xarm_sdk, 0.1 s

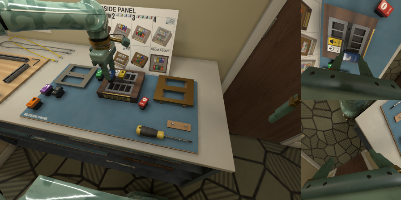R 378 -329 164, 0 1 -100, 40 92 1, 110. L 539 267 111, -1 0 -100, -100 -3 1, 44. Base. Head 12 52. Camera 157 15 473, 60 13 -79, 21 -98 0
right.set_servo_cartesian([377.7, -329.4, 163.9, 179.5, -0.1, 156.7])
right.set_gripper_position(850)
left.set_servo_cartesian([538.9, 267.4, 111.1, 179.3, 0.0, -88.5])
left.set_gripper_position(340)
base.move(0.0, 0.0, 0.0)
head.move(11.9, 52.0)

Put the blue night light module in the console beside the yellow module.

right.set_servo_cartesian([377.7, -329.5, 163.8, 179.5, -0.1, 156.7])
left.set_servo_cartesian([576.2, 239.7, 109.9, 179.8, -0.3, -88.9])
left.set_gripper_position(279)
base.move(0.0, -0.1, 0.0)
